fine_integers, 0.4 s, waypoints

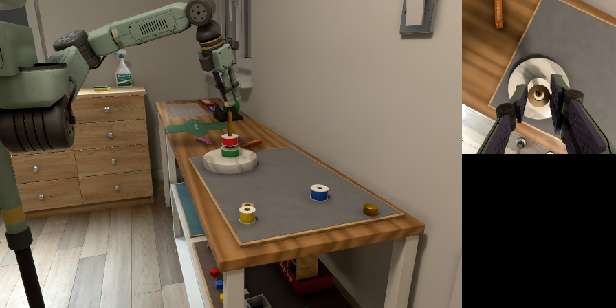R 679 230 220, 33 15 -93, 41 -91 0, 27. Base. Camera 382 -722 369, 29 91 -31, 95 -31 -2
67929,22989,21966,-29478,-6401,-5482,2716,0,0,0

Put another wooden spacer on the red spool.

67976,23078,18431,-29455,-6420,-5463,2521,-1,0,0
